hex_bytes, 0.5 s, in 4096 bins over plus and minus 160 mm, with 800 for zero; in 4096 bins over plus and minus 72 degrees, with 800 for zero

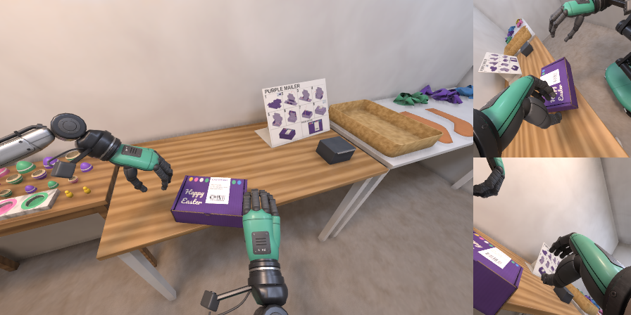R 40 390 255, 6 50 86, -10 -86 50, 50, tips 15 14 125, 21 79 125, 4 79 125, -12 80 121, -27 82 109. L -231 374 313, 0 100 1, -97 0 -25, 37, tips 15 -21 125, 21 -72 126, 4 -73 125, -13 -73 121, -28 -75 109. Base. Head 0 35. Camera 561, 0 65 76, 100 0 0

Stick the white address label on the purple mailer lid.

A1F64488885A7F484BA078008618008007928008077968017FF7948027FF7928008008008008008008009EF800800800800800800800800800800800800800800800800800800800800
